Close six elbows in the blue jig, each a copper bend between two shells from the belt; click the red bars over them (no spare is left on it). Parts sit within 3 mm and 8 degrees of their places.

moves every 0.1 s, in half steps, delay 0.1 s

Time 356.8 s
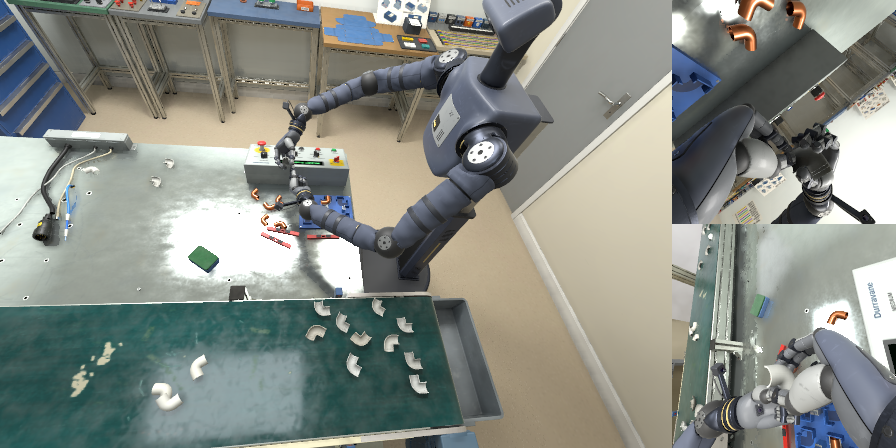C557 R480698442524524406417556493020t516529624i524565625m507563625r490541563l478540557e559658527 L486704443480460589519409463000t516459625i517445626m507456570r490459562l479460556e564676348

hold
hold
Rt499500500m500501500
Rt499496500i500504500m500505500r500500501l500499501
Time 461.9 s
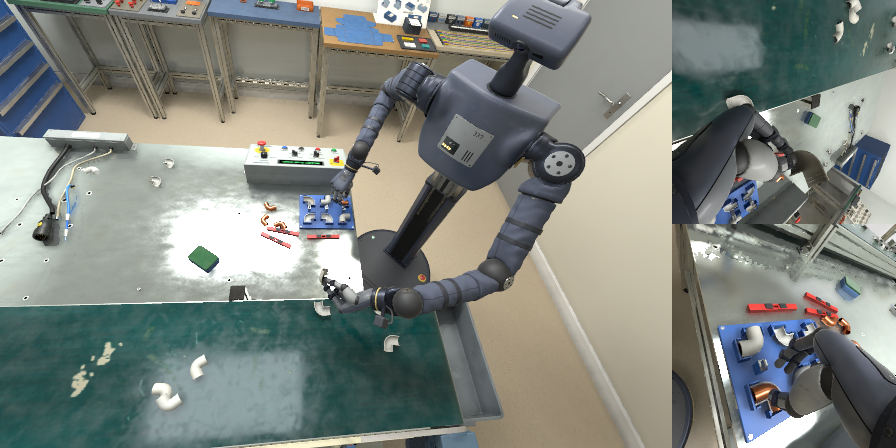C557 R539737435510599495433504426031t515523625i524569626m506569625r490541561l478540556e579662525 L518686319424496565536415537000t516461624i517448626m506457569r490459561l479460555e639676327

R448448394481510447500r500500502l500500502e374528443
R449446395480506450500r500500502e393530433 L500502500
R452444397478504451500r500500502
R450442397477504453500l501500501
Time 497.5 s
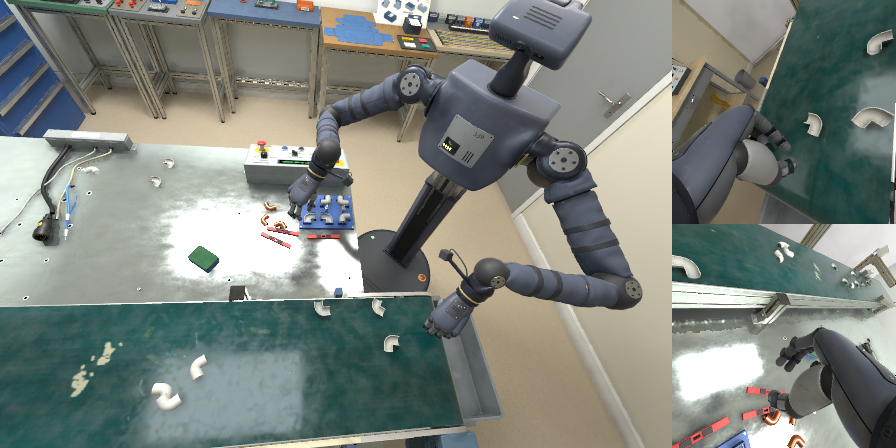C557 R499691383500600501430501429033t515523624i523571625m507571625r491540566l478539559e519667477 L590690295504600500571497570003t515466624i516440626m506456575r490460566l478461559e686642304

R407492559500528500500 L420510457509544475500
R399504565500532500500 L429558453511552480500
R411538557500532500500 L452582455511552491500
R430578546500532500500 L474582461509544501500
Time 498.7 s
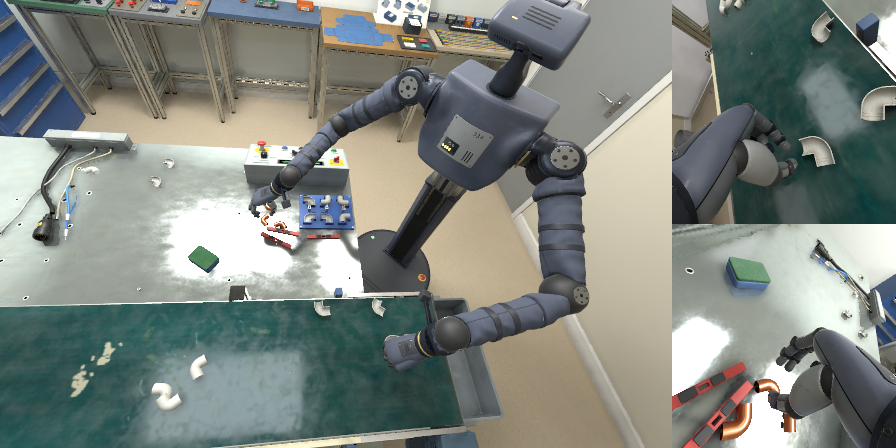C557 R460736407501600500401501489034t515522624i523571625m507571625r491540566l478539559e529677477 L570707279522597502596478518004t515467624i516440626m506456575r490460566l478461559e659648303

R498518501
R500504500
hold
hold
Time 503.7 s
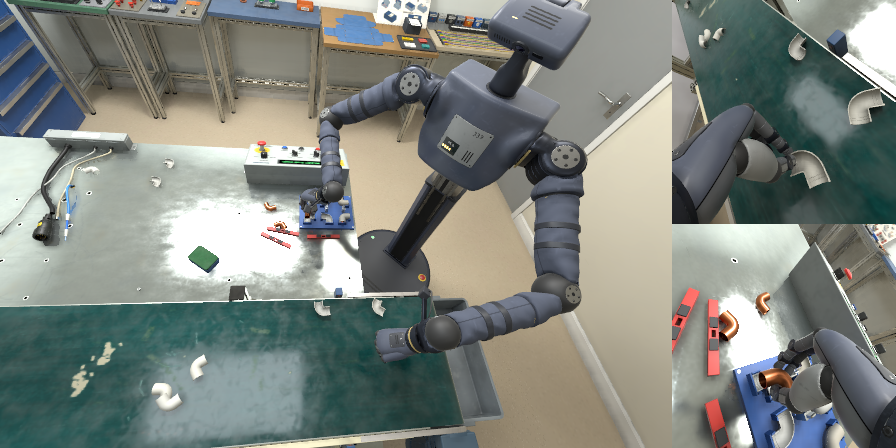C557 R504736415503600498428504569017t515531624i524562625m506563624r490541561l479540555e520669476 L565706283522597497597477497000t515461624i517449626m506456568r490459561l478460555e653647303

hold
hold
hold
R499514503 L495498504504494500500
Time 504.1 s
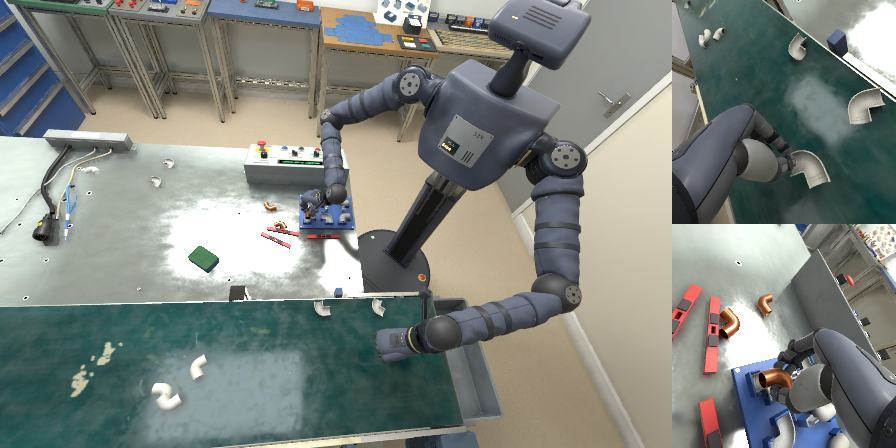C557 R505738416500600500425500566017t515531624i524562625m506563624r490541561l479540555e521669476 L565706283522597497597477497000t515461624i517449626m506456568r490459561l478460555e653647303

R499530507 L491496510512488502500
R500530506 L483496518521476504500
R501524502 L476494525531464507500
R500518500 L469492530537456507500
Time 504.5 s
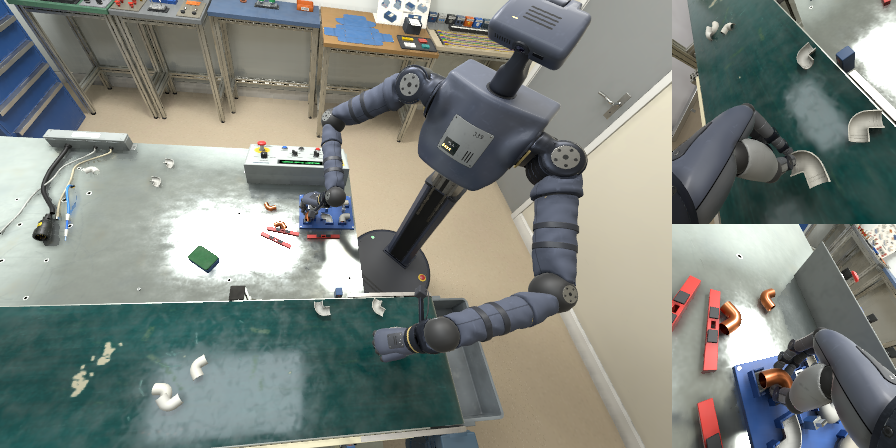C557 R504743417500600500425500566017t515531624i524562625m506563624r490541561l479540555e522671476 L562706287519597512598480508000t515461624i517449626m506456568r490459561l478460555e652648304

R500512500 L466494533543452506500
R500508500498498501500 L465492536547450505500
R500508500t500503499m500499500 L464492534548450502500
R499504498500500500500t500501500i500499500 L464492534549452499500
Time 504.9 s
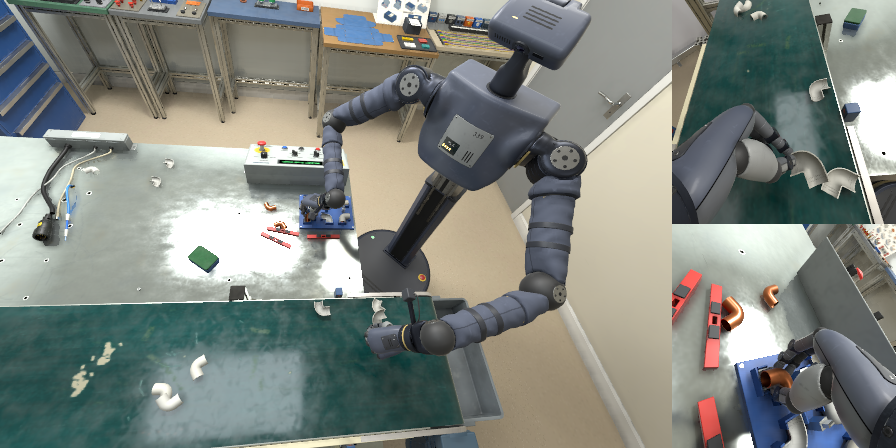C557 R504746417500600499424500565017t514531624i524562625m506563624r490541561l479540555e523672476 L554704295504587548590476536000t515461624i517449626m506456568r490459561l478460555e649652306

Rt500499500i500501500m500501500 L466492533551452499500e490514508
Rt500498500i500503500m500503500 L464490534551454497500
R501498497t500499500i500501500m500501500 L463488532552456494500
R501476493499500496500t500499500i500502500m500502501e487486501 L463486532553456494500
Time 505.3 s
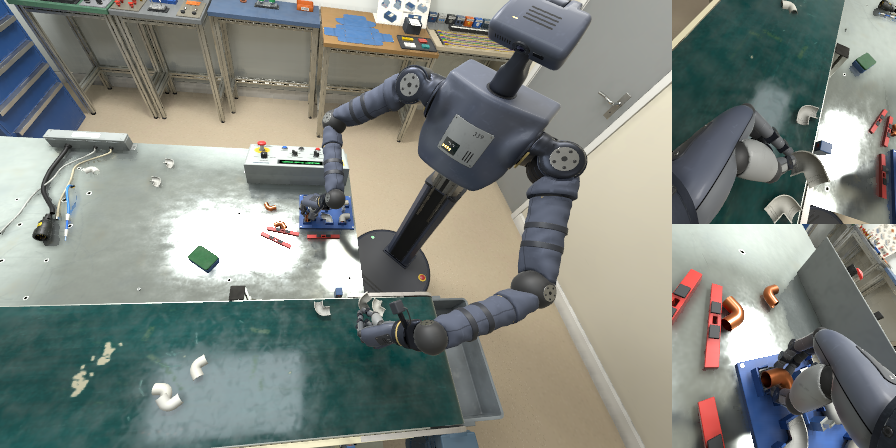C557 R505746417500600500425500566020t514530624i524564625m506564624r490541561l479540555e523672476 L545700304483563576573457553000t515461624i517449626m506456568r490459561l478460555e647656308

R501454482496498491500t501493500i500506500m500507501r500500501l500500501 L465486531553458494500
R510458444493490473500t501490500i500510500m500511500r500500502l500500502 L464484529555460491500
R519474402488484453500m500507500r500499503l500499503 L464484528556460490500
R520484378480480445500r500499503l500499503 L462484524558462488500
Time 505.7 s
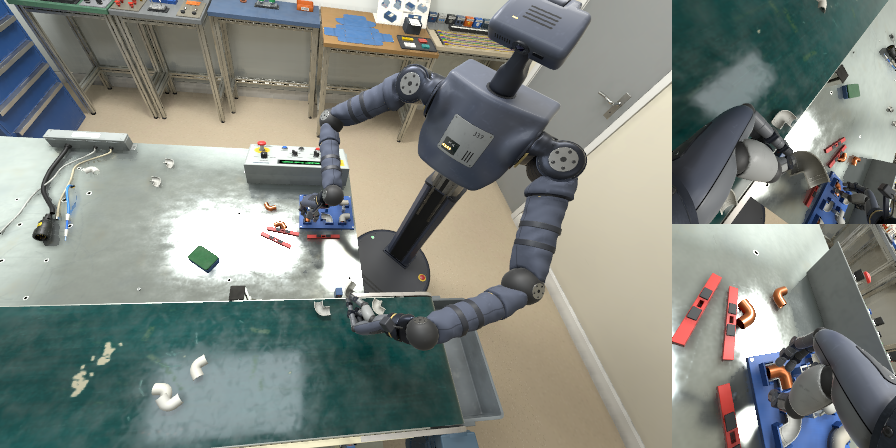C557 R507738407515599496422515561036t515522624i524571625m506573625r490541562l479540556e520669474 L536696311459530586553431549000t515461624i517449626m506456568r490459561l478460555e644660312

R518488374472478447500r500500502 L462484524559466487500
R513482376465478451500r500500502l500500502 L460480525559466485500
R508472380459478456500 L460480523557468486500
R501454385451478459500e495494455 L463482519552472485500
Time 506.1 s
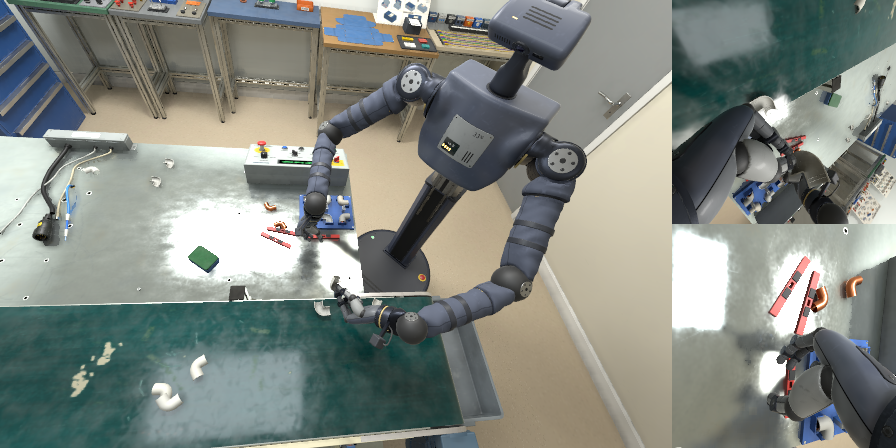C557 R512734379554582481428556540040t515519624i524574625m506574625r490540565l478539559e519672459 L526690316437498578534409524000t515461624i517449626m506456568r490459561l478460555e640664315

R495440392445480464500 L467486515546478486500
R486426402440482470500 L477488507533484491500
R482418412438484475500 L486494503519490494500
R476408419433488479500 L494498502508496499500e499496496
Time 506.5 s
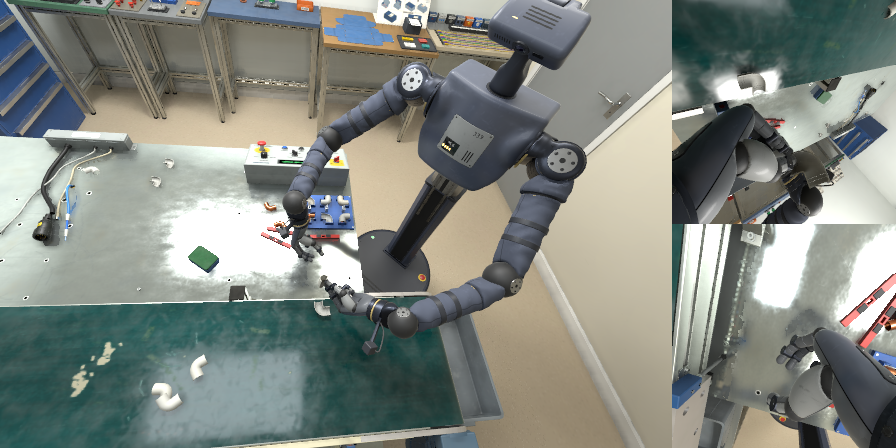C557 R511719355576553463443582500040t515519624i524574625m506574625r490540566l478539560e519671450 L519687318425482564524403499000t515461624i517449626m506456568r490459561l478460555e636666318

R470404426431492485500 L499498503
R464404433429498490500 L502498499500500500500
R460404438430502492500
R463412450436506496500
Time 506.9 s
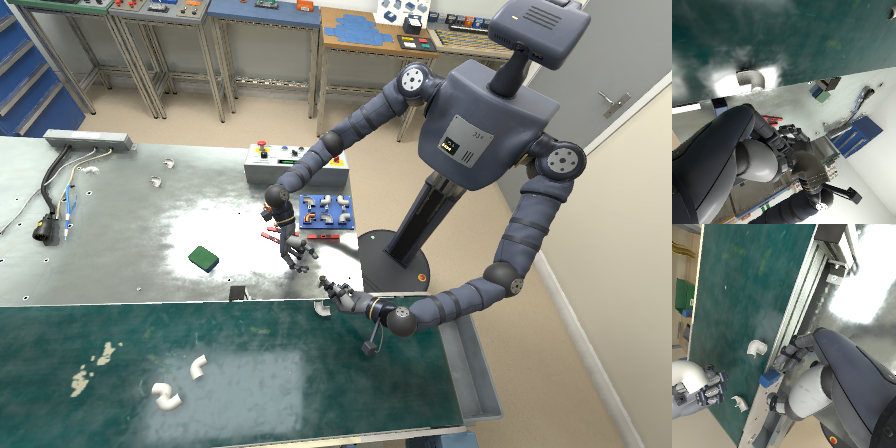C557 R505696338583520448453575454040t515519624i524574625m506574625r490540566l478539560e520671444 L519687318425480563523403497000t515461624i517449626m506456568r490459561l478460555e636665318

R468422459445510498500
R477446470462510498500 L501500502
R486468482478506498500
R493486492489504500500
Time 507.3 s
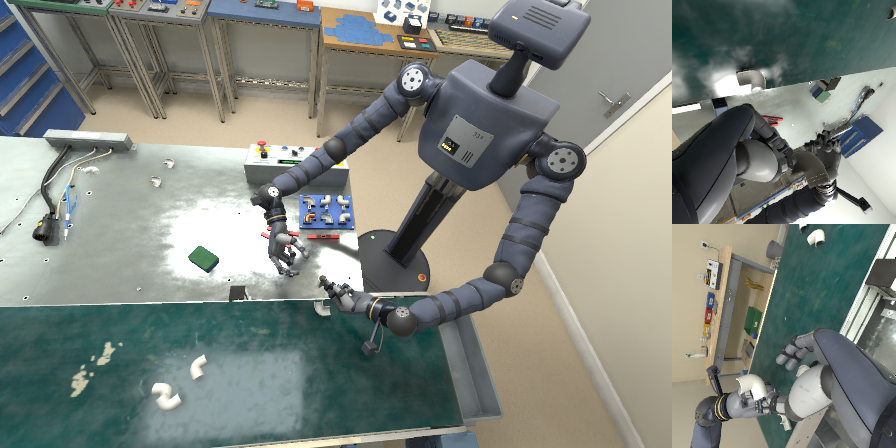C557 R498680330580499440451556433040t515519624i524574625m506574625r490540566l478539560e523673438 L519687318425480563523403497000t515461624i517449626m506456568r490459561l478460555e636665318

R499496498
L500500500
hold
hold
hold
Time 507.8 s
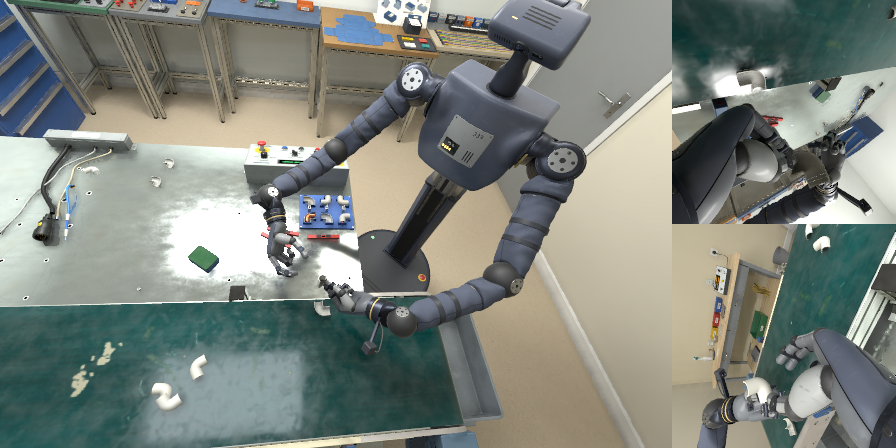C557 R498679329579497439450554432040t515519624i524574625m506574625r490540566l478539560e524674437 L519687318425480563523403497000t515461624i517449626m506456568r490459561l478460555e636665318

R503500497501496502500 L484496519503490497500
R510498494501494504500 L470494538505482496500i501503499
R524496484 L472494533504486499500r500500501
R532498478501498502500 L481496518502494499500m500500501
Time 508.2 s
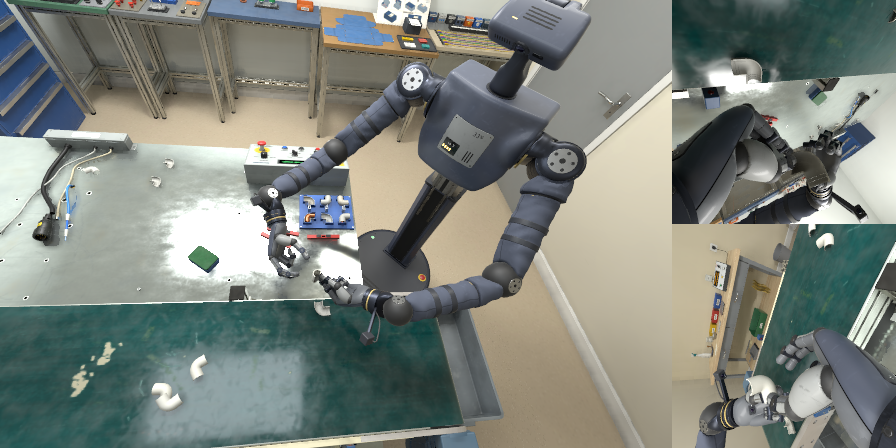C557 R500679328581499441451554431040t515519624i524574625m506574625r490540566l478539560e524673436 L514686323420480556522402497000t515461624i517449625m506456568r490459561l478460555e636666319

R530500479 L488496507
R521500483 L493498503t501495499
R513500490 L494498502i500502499
R507500495t500504500i500497500m500497500
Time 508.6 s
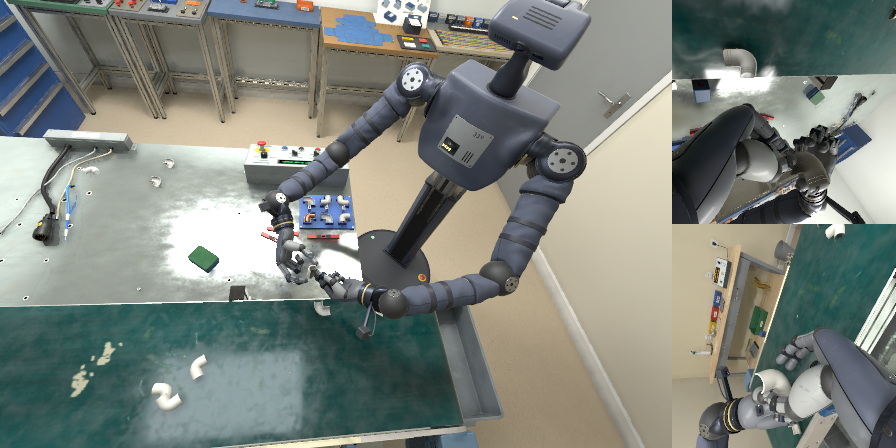C557 R505679324581500442451554431040t515519624i524574625m506574625r490540566l478539560e526674434 L512685325419480555522402497000t515462625i517449625m506456569r490459561l478460556e634666320

R504500499t500505500i500491500m500490500
R504500499i500494500m500496500 L501500502l500500501
Rt500504500i500496500m500496500 Lr500500501
Rt500504500i500497500m500497500
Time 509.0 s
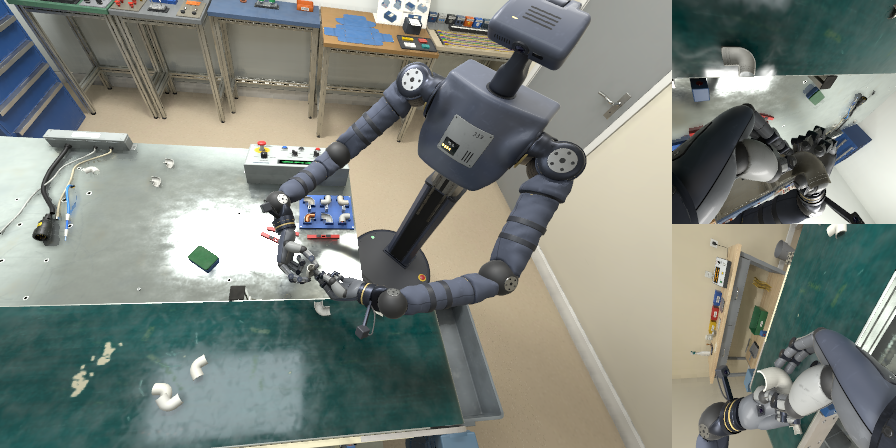C557 R506679323581500442451554431029t515524624i524567625m506568625r490540566l478539560e526674434 L511685325419480555521402497000t515462625i517450625m506456569r490459562l478460556e634666320

Rt500501500
Rt500501500i499501500m500501500r500500499l501500499
Rr500500498l501500498
Rt500503499i500499500m501500500
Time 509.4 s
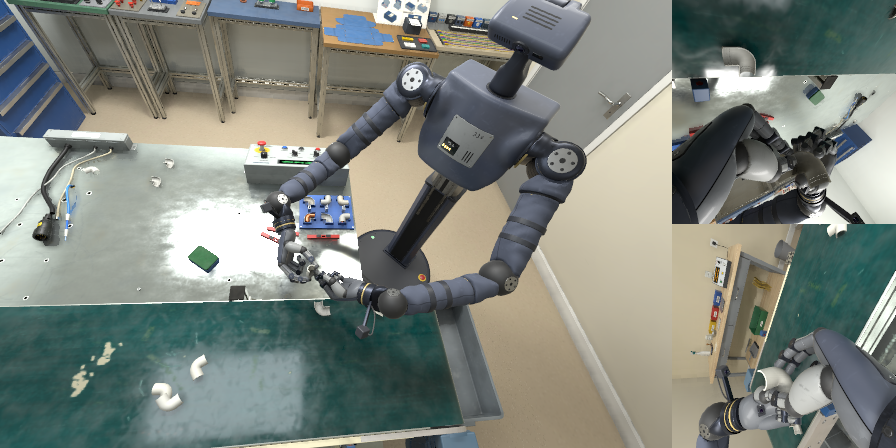C557 R506679323581499442451554431026t515525624i524566625m506566625r490540565l479539559e526674434 L511685325419480555521402497000t515462625i517450625m506456569r490459562l478460557e634666320

Ri500498500r500501498l500500498
Rm500498500
Lt500496499
Lt500499500i500501500
Lt500501500i500499500
Lt500502500i500498501
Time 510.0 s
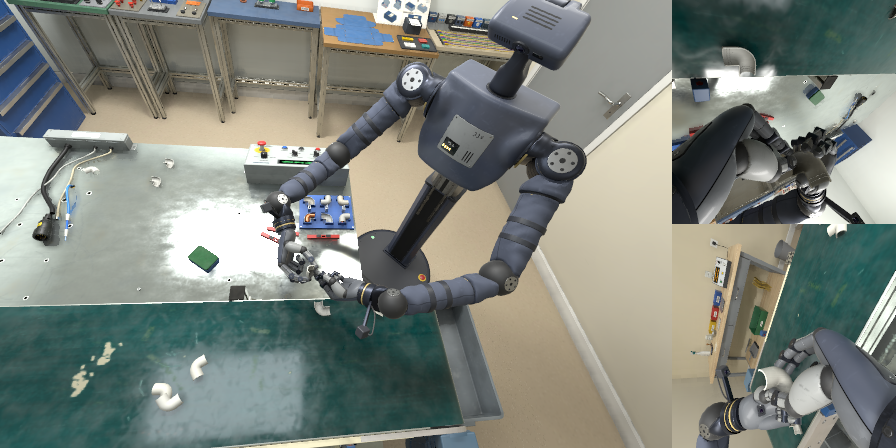C557 R506679323581499442451554431024t516526624i524565625m506565625r490541563l479539557e526674434 L511685325419480555521402497000t515463625i517450625m506456569r490459562l478460557e634666320

Lt500503500i499497501
Rt499502500 Lt500504499i499495501
Li499491500m500500502r500500502l500500501
Lt500499500i499494500m500500504l500500502
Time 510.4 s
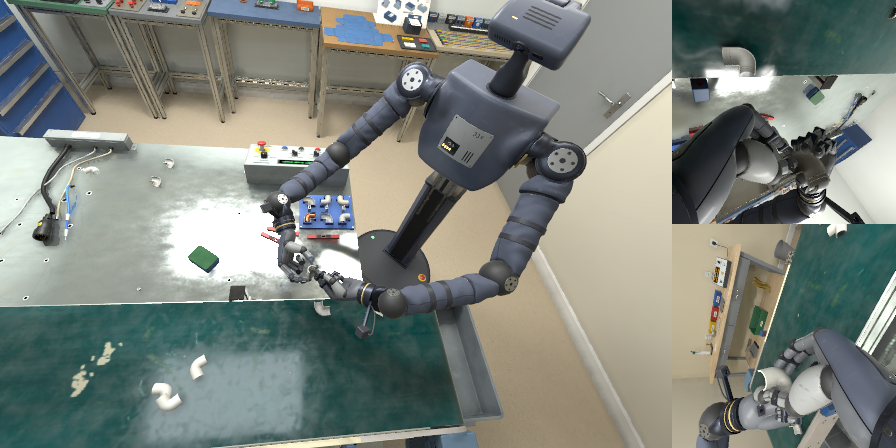C557 R506679323581500442451554431023t515527624i523565625m506565625r490541563l479539557e526674434 L511685325419480555522402497000t515466625i516447626m506456569r490459562l478460557e634666320

Rt500501500 Lt500497500i500497500r500500502l501501502
R498500501 L504502499i500501500r500500502l501500501
R493500505t500501500i500499500m500499500 L507502495m500500501l501500501
R484498513 L515504490r500501501
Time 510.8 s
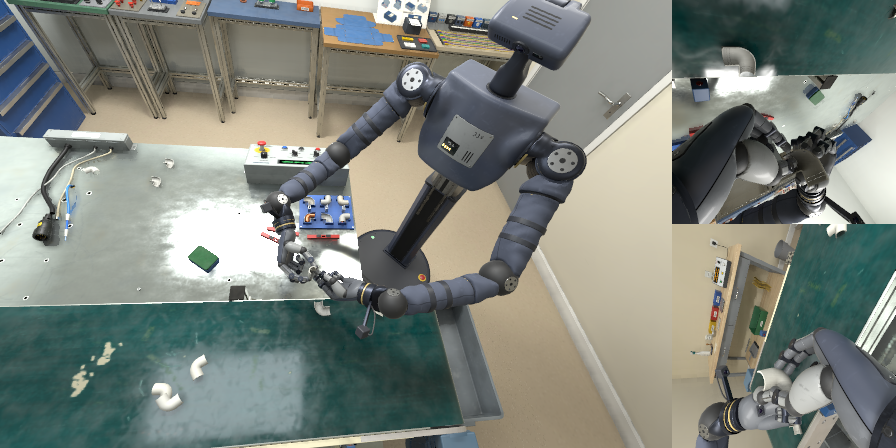C557 R506679323581500442451554431022t515528624i523565625m506565625r490541563l479539557e526674434 L512685325419480555521402497001t515465624i516442626m506456573r490459565l479461559e634666320

R475498519t500501500 L526506483
R467500524 L534506478
R466498527i500499500m500499500 L537506474500502500500t500503500i499497500
R478496531503502503500t500502500 L533504480496508500500
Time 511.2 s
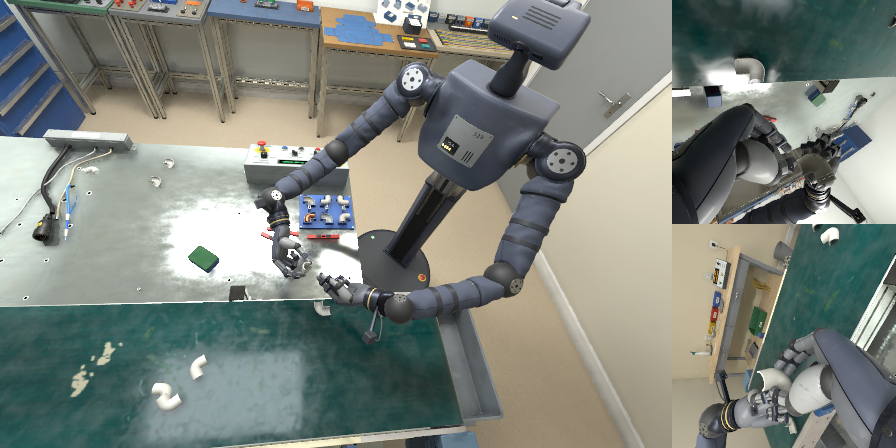C557 R501679327581500442451554431021t515529624i523564625m506564625r490541563l479539557e524673435 L517686321419480555521402497000t515464624i516443626m506456574r490460566l479461559e638667318

R493492537507508508500 L526496485489514500500
R504486563513516516500i500499500m500499500e491510594 L536488481479528502500
R510480593520520522500m500498500e487502628 L551482477470542501500
R514480615526526528500i500498500e490486646 L565478469462552502500
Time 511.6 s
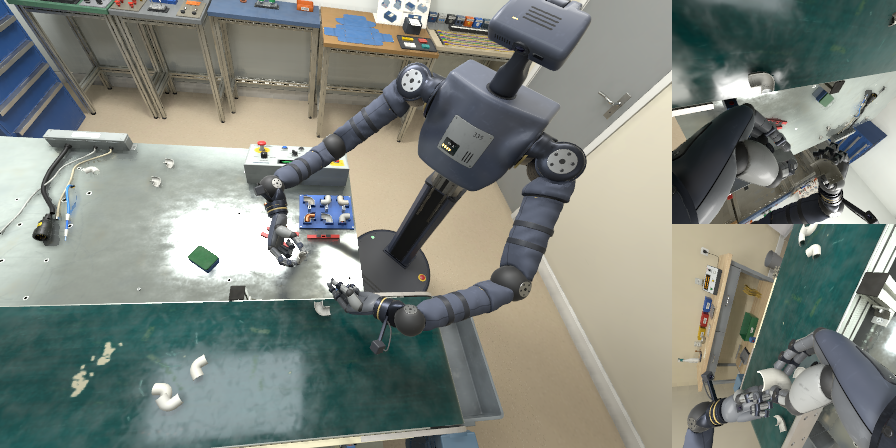C557 R498678336577509437443554438020t515529624i524564625m506564625r490541563l479539557e522674447 L524686317426485566522402503004t515467624i515440626m506456574r490460566l479461559e641665316

R517482627532530530500e494470651 L573476466455556505500
R518486631534530530500i500499500e499454643 L573478462448556506500
R518490631535528527500t500501500e504442628 L570486461447554506500
R516494630538528524500r500500501l500500501 L562504466442548506500
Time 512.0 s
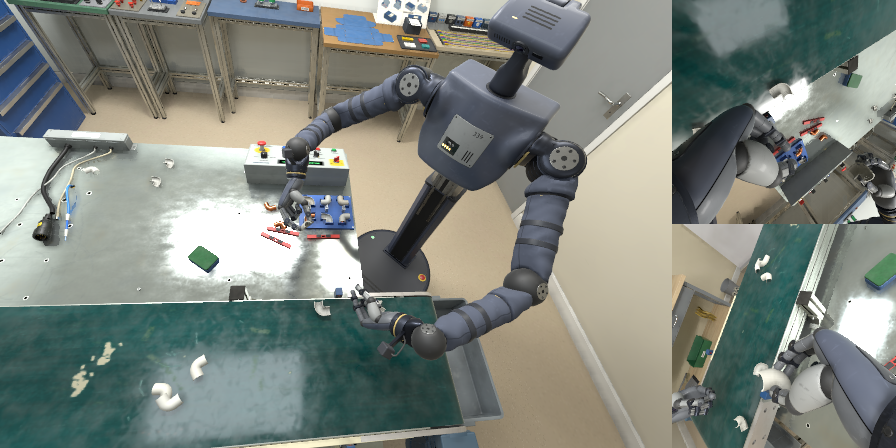C557 R500675363556540427420550466019t515529624i524563625m506563626r490541563l479539557e521668480 L541682311459511590530408525004t515467624i515440626m506456574r490460566l479461559e642654308

R515500628539530523500 L550522475437540504500
R513520624542530520500 L527534482433524499500
R513546613544530517500 L503542490429506494500
R510578589545532514500 L473546496431484485500
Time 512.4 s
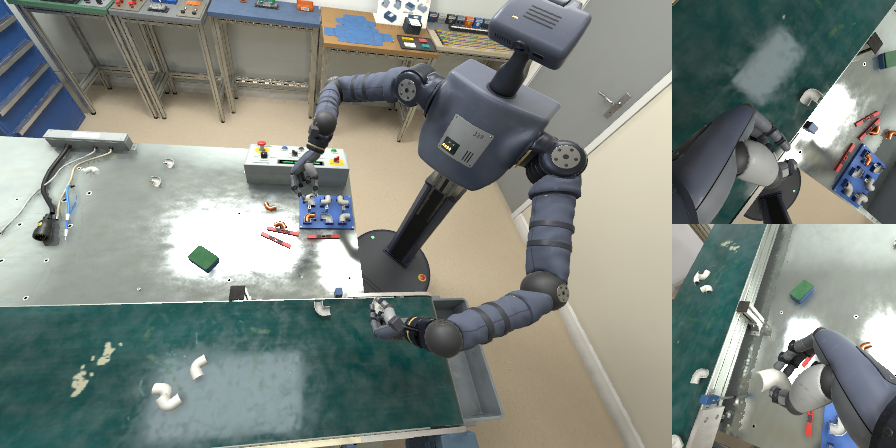C557 R503677392530568433408539499019t515529624i524563625m506563626r490541564l479539558e523652503 L553688305485553583543427554004t515467624i515440626m506456574r490460566l479461559e648648304

R506604562546532512500 L448548499439468477500
R502620542545532510500m500500499 L428546503449456471500
R499628530546532507500 L417544503456450466500
R503628525547532505500 L422536504465452467500
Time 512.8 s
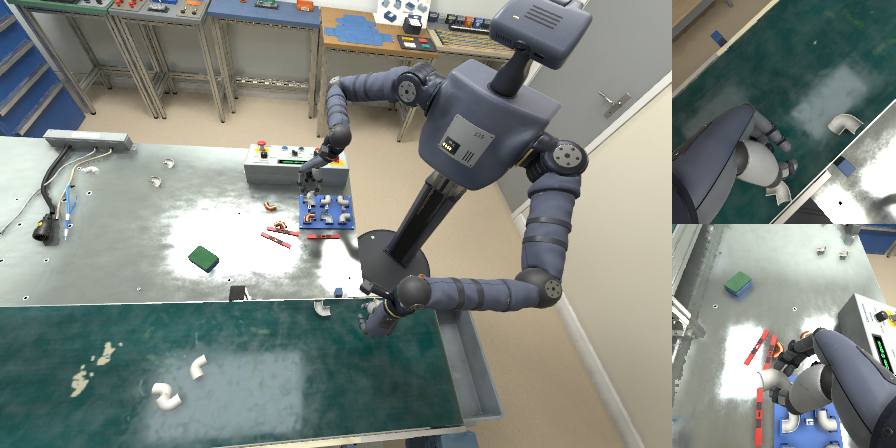C557 R504699408508589455409525532019t515529624i524563625m506563625r490541564l479539558e526657502 L544700303485587548518455588004t515467624i515440626m506456574r490460566l479461559e637646306

R506624521546530501500 L433528505473458470500
R506612519543528500500e520564427 L455520505480468478500
R505600517538524498500e516550433 L474512504488480486500
R504572511527518498500r500500501e515534451 L487506501494490491500
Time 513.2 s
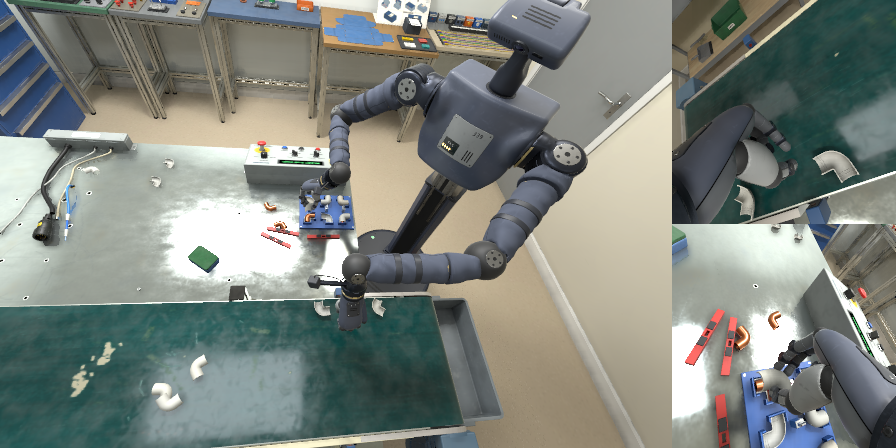C557 R504726414500599486419508558019t515529624i524563625m506563625r490541564l479539558e531675487 L530707302494597525483475595004t515467624i515440626m506456574r490460566l479461559e608643322

R505544507516512498500
R503520503508506499500 L501502502500498500500
hold
hold
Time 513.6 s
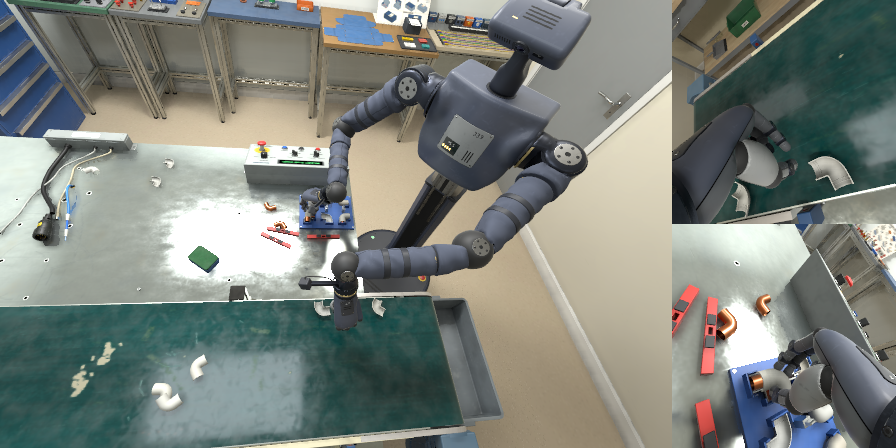C557 R505737417501600500425501566019t515529624i524563625m506563625r490541565l479539558e534680479 L528708302497598522477478595004t515467624i515440626m506456574r490460566l479461559e603642327

hold
hold
R501504504499496513500 L492502507
R502508506497492525500 L484504513
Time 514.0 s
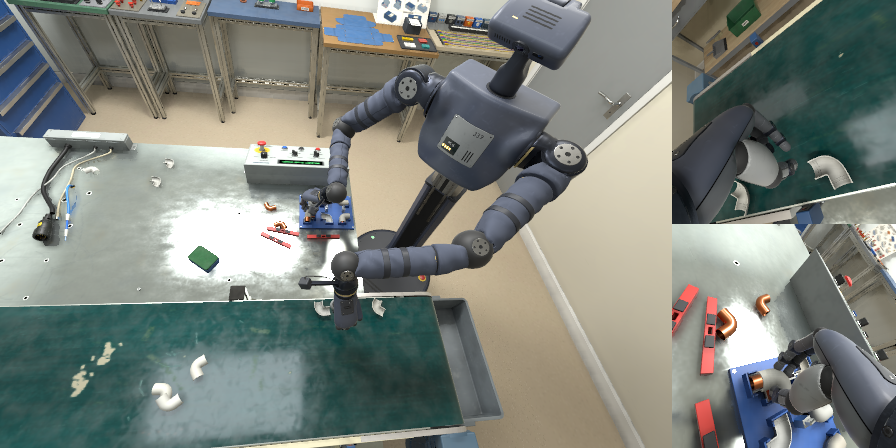C557 R504737417499600500425499566019t515529624i524563625m506563625r490541565l479539558e534680479 L528708302497597522477478595004t515467624i515440626m506456574r490460566l479461559e603642327

R501512504499494518500 L479504517
R501516502 L479506517
R500522500 L487524510
R500524500 L498538501
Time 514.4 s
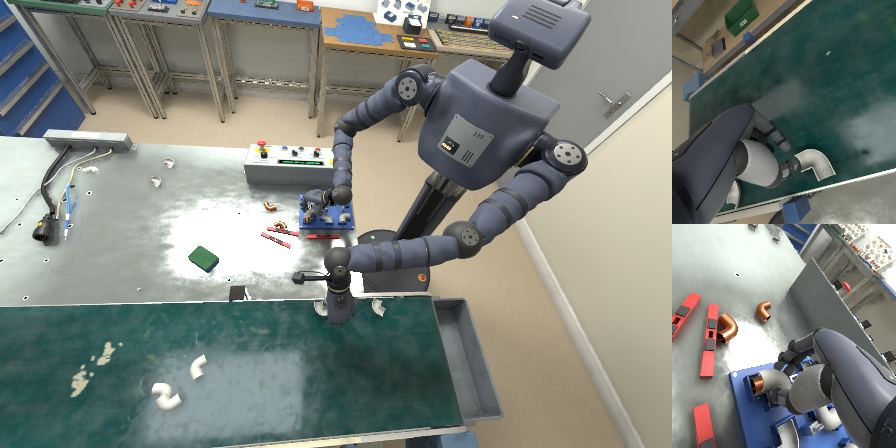C557 R504740418489599499423492563019t515529624i524563625m506563625r490541565l479539558e535680481 L523709306497597522477478595004t515467624i515440626m506456574r490460566l479461559e598642333

R502520499 L501536497
R502514499 L502524499
R500510500 L501514502
R500508500t500501500 L500510500t500495500i501506500
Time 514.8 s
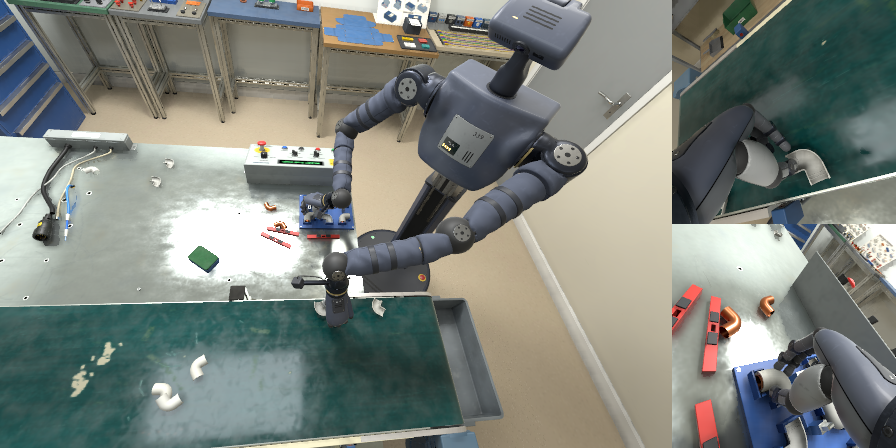C557 R504744417489599499423492563019t515529624i524563625m506563625r490541565l479539558e537682480 L524716306497597522477478595004t515467624i515440626m506456574r490460566l479461559e596644337

Rt500501500 Li501507500
R500496500t500499500i500501500m500501500 L500504500t500495500i501507499
R498478501501496497500t500497500i500503500m500503500 Lt500495500i501505499
R494460500505492491500t500499500i500501500m500501500 L500500500t500495500
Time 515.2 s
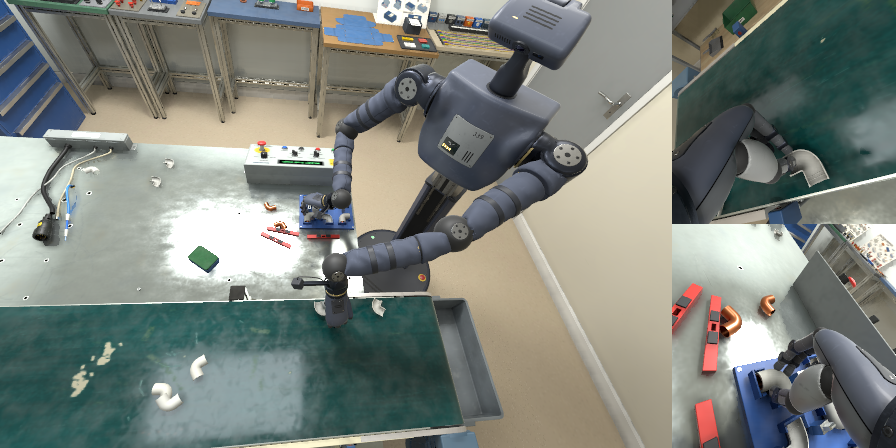C557 R504744417489599499423492563020t515528625i524563625m506564625r490541565l479539558e537682480 L523718306497597522477478595000t515462625i516447626m506456574r490460566l479461559e595644339

R481456501513478473500t500494500i500508500m500507500l500500501e458470504 Lt500498499i500503499
R468466500521464455500i500507500r500500501e444458499 L500498500m500501499r500499498l500500499
R457476500520454447500t500496500m500505501l500500501 L499490498m500501498l500500498
R453484502515450446500 L499478498m500500497r500499498
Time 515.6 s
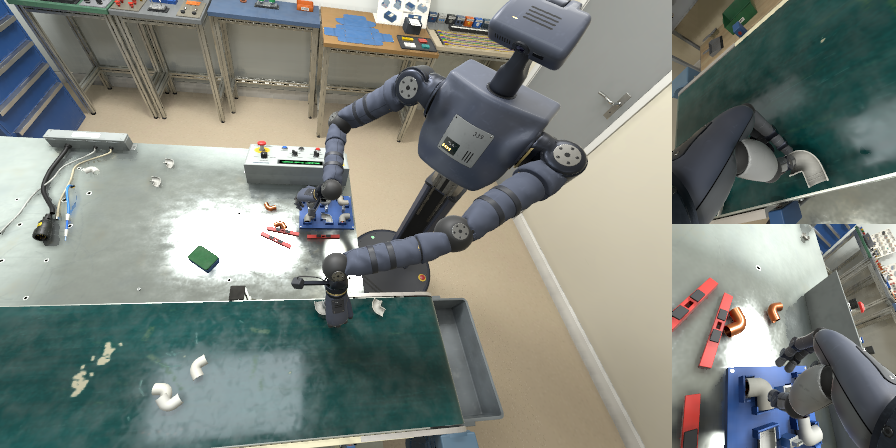C557 R500736418512599511411506546033t515523625i524571625m506570625r490541565l478539559e529676481 L523717306497597522477478595000t515462624i516448625m506456573r490460565l479461559e595644339

R452488504508446449500r500499501 L502464499t501497499r500500498
R452490504499444451500 L503458501e512482471
R453492506493442455500 L502460499
R451496507486440460500 L500468500
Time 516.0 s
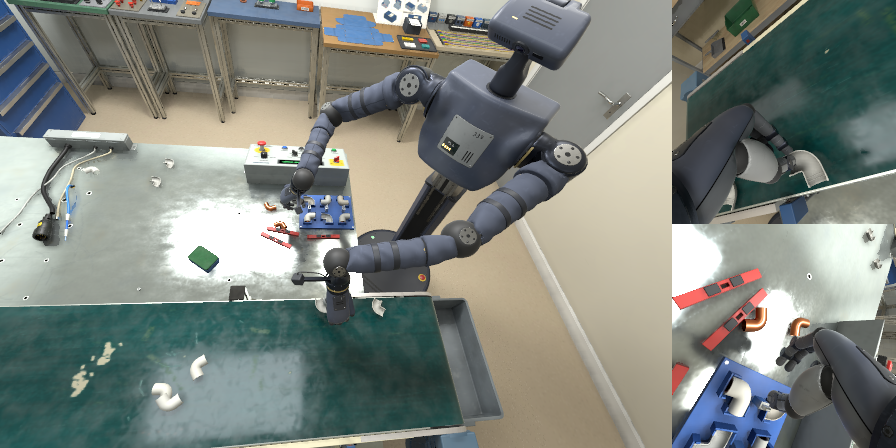C557 R491733419541587526409541508035t515522625i524571625m506571626r491540566l478539559e520667481 L523709306497598522477478595000t515461624i516448625m506456571r490459563l479461557e598642334

R451498507478438466500 L500484500
R453500506472438473500 L500494500
R455504507467436481500
R456506509463436489500
